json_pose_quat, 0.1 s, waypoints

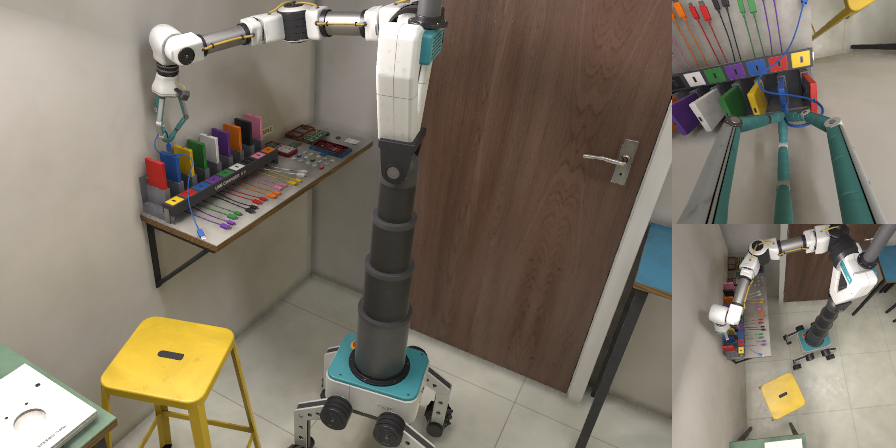R 709 -2 1051, 15 -4 -99, 77 63 10, 0, tips 0 -5 201, 5 5 200, -5 1 200. Base. Camera -278 1327 1737, 27 -81 -52, -94 -34 4
{"arm": {"position": [0.709, -0.002, 1.051], "rotation": [0.078, 0.431, 0.899, 0.016], "gripper": 0.000, "thumb": [0.000, -0.005, 0.201], "index": [0.005, 0.005, 0.200], "middle": [-0.005, 0.001, 0.200]}, "base": [0.000, 0.000, 0.000]}

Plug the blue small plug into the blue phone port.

{"arm": {"position": [0.708, -0.002, 1.053], "rotation": [0.079, 0.430, 0.899, 0.017], "gripper": 0.017, "thumb": [0.000, 0.012, 0.194], "index": [-0.015, -0.009, 0.191], "middle": [0.014, -0.008, 0.192]}}
